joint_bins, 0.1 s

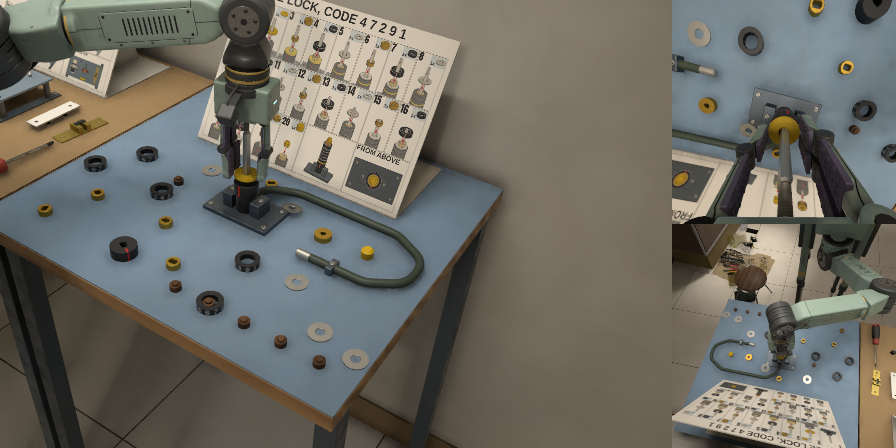R joints -33 109 80 91 71 100 104, 728 -136 90, 0 0 -100, -26 97 0, 38. Torso joints 576. Base. Camera 12 -684 679, 70 37 -61, 52 -85 8

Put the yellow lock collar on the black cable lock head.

128 128 128 128 128 128 128 69 128 128 128 128
